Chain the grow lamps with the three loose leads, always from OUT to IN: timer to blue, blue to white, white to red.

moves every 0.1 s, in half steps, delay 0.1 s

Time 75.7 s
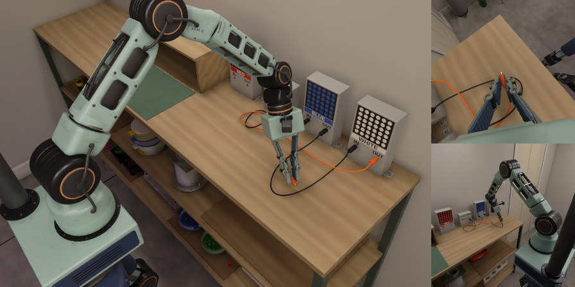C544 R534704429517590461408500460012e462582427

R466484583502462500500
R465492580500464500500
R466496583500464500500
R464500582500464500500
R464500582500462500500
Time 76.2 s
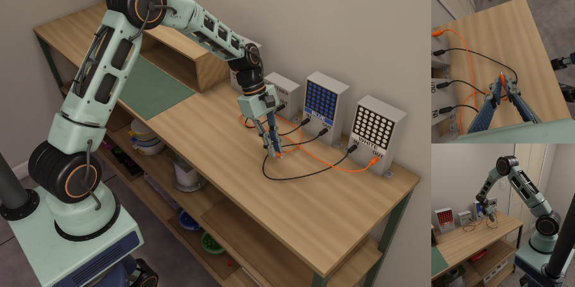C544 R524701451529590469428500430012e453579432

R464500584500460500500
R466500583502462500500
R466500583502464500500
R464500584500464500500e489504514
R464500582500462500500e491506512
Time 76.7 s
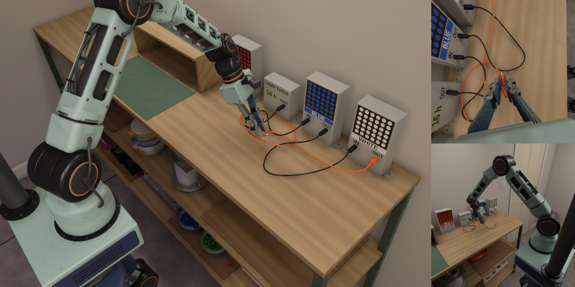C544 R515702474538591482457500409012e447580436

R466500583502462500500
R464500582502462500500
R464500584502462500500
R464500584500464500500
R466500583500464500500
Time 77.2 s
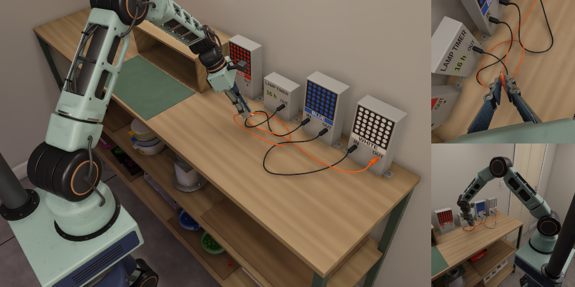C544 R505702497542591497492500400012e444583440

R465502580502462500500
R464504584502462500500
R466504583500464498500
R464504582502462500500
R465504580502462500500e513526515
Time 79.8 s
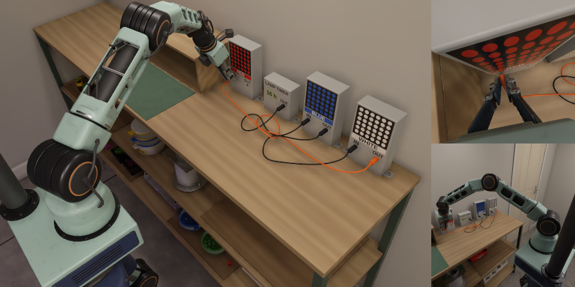C544 R495704546532590528566499425012e452602450

R519494517
R517496514
hold
hold
R515494514505500495500
R517494514
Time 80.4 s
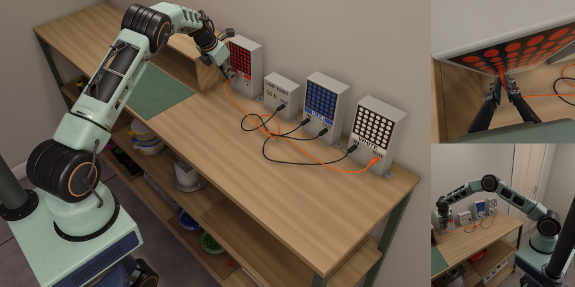C544 R495704546533590528566499425012e453603450

R514496511505500497500
R509496506502500499500
R501498502500500500500
R499498498500502502500
hold
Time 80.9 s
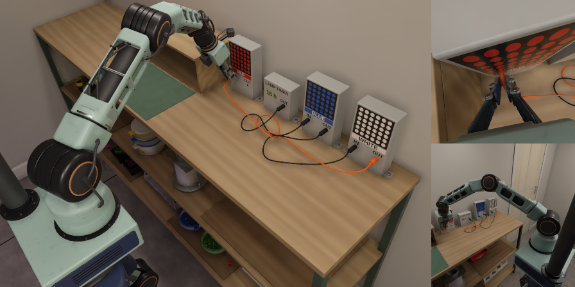C544 R495704546532591527566499425012e453603450

R499498498
hold
hold
R499498498500500500517
hold
R499500498
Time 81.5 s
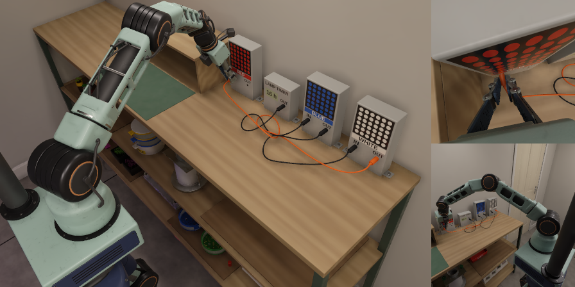C544 R495703546532591528566500424025e453602450

hold
R497494497
R491482494
R481464485500500500506
R469444474
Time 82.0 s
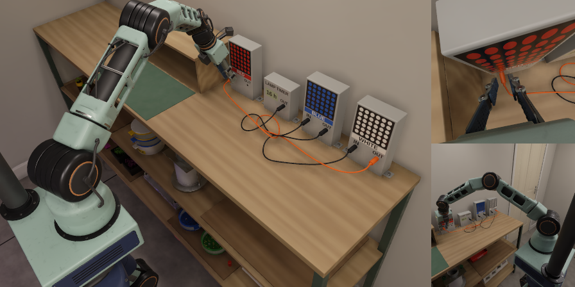C544 R493700544532591528565500424031e452598448

R457430463500500500518
R447424455e476422453
R442426451498500500523
R442428449
R450440458498500501514
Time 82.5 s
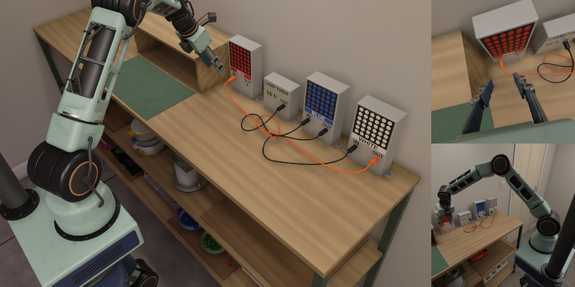C544 R479680532533590528565500424064e443577435

R464456471
R481478483
R493494494
hold
hold
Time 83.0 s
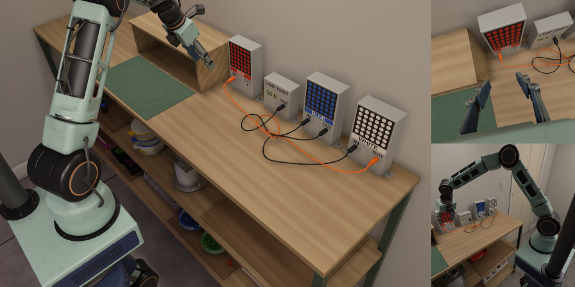C544 R474674528532591527566500424069e440572431

R500500500
hold
hold
hold
hold
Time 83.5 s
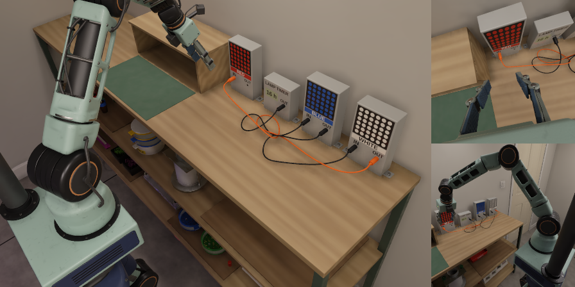C544 R474674528532591527565500424069e440572431

hold
hold
hold
hold
hold
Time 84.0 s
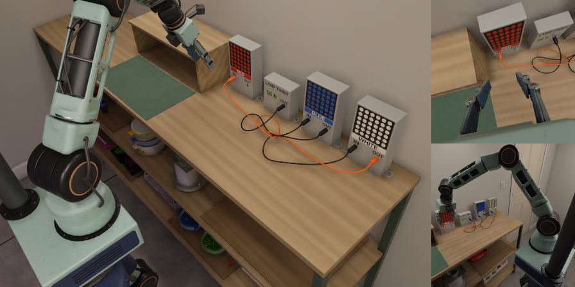C544 R474674528532591527565500424069e440572431

done
